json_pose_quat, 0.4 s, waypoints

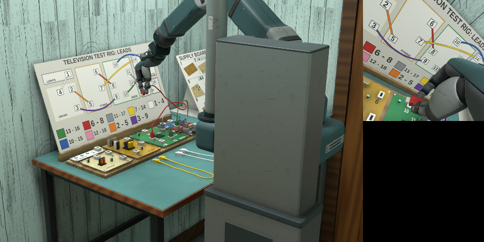R 214 684 226, 0 0 -100, 24 97 0, 1, tips 14 35 124, 16 58 126, 7 45 63. Base. Camera -1103 -563 698, 74 60 -31, 63 -78 0
{"arm": {"position": [0.214, 0.684, 0.226], "rotation": [0.000, 0.123, 0.992, 0.000], "gripper": 0.001, "thumb": [0.014, 0.035, 0.124], "index": [0.016, 0.058, 0.126], "middle": [0.007, 0.045, 0.063]}, "base": [0.000, 0.000, 0.000]}

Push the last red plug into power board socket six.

{"arm": {"position": [0.216, 0.684, 0.226], "rotation": [0.001, 0.125, 0.992, 0.000], "gripper": 0.000, "thumb": [0.017, 0.054, 0.118], "index": [0.019, 0.040, 0.119]}, "base": [-0.031, 0.000, -0.001]}
